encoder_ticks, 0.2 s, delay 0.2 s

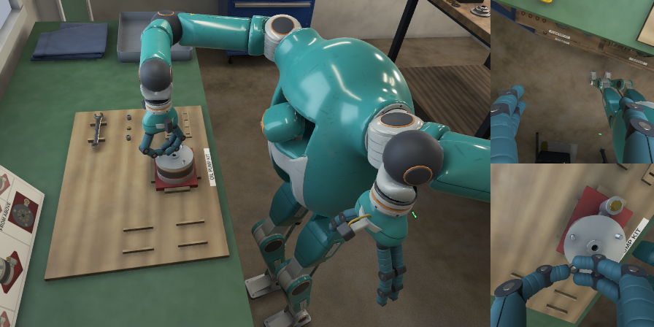R joints 87 53 -62 109 91 -96 -121, 430 -121 125, 0 0 -100, -97 -26 0, 2, tips 0 -11 129, 12 9 131, -12 8 131. L joints 95 128 -61 134 -57 96 -59, 233 399 265, 1 0 -100, 0 -100 0, 126, tips 0 75 145, 12 -74 147, -12 -74 147. Torso joints 472. Base. Camera 602 619 822, -36 -62 -69, -90 43 7
3042,2653,1339,3289,3081,959,675,2,0,-11,129,12,9,131,-12,8,131,3126,3508,1354,3567,1395,3143,1382,126,0,75,145,12,-74,147,-12,-74,147,472,0,0,2048

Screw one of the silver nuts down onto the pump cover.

3003,2696,1344,3293,3065,975,372,0,0,-8,127,12,5,129,-12,6,129,3126,3508,1354,3567,1395,3144,1382,126,0,75,145,12,-74,147,-12,-74,147,471,0,0,2048
